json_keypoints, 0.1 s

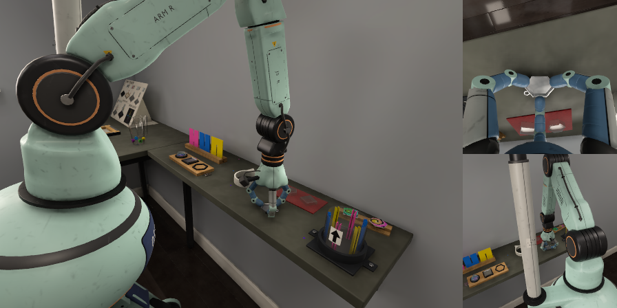R 391 72 3, 1 0 -100, 33 95 1, 36, tips 0 -26 132, 22 13 132, -23 13 132. Base. Camera 98 -463 410, 29 88 -36, 95 -31 1
{"arm": {"points": [389.9, 71.3, 123.1, 381.8, 45.4, 2.9, 400.1, 98.5, 3.3], "thumb": [0.0, -26.4, 132.2], "index": [22.1, 12.8, 131.5], "middle": [-22.7, 13.2, 131.6]}, "base": [0.0, 0.0, 0.000]}

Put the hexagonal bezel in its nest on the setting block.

{"arm": {"points": [390.0, 72.0, 132.1, 384.3, 52.4, 12.1, 397.7, 91.3, 12.1], "thumb": [0.0, -23.5, 131.1], "index": [19.2, 10.9, 130.5], "middle": [-19.8, 11.2, 130.6]}}
